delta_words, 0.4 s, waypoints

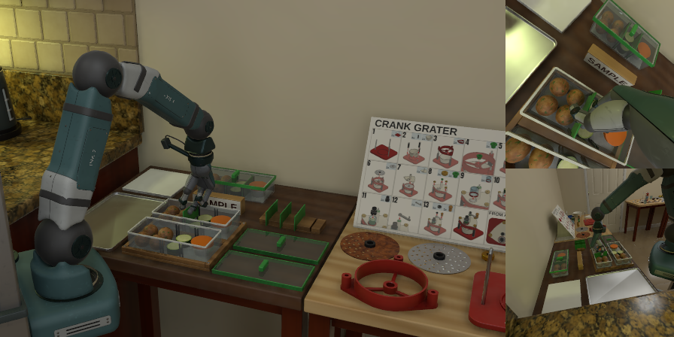R -162 734 1514, -30 83 -47, 45 56 69, 0, tips 53 53 112, 21 46 120, 5 40 64. Base. Camera 797, 0 38 93, 100 1 0

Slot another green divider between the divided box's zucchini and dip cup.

R right 63 up 27 away 3 tipaway 0t506501497i499499499m500500500 B500500500
